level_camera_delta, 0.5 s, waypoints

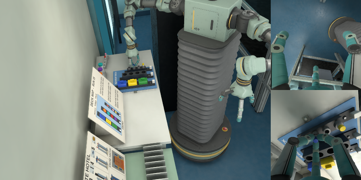R -127 1060 1438, 0 100 -2, 59 -1 -80, 9, tips 0 -13 147, 10 6 147, -11 6 147. L 389 864 776, 0 100 0, -76 0 65, 142, tips 0 82 147, 71 -41 147, -71 -41 147. Base. Camera 1136, -7 67 74, 99 11 0

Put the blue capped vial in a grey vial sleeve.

R500500500500500500502t500498500i502501500m498501500 L500500500500500500500 B500500500
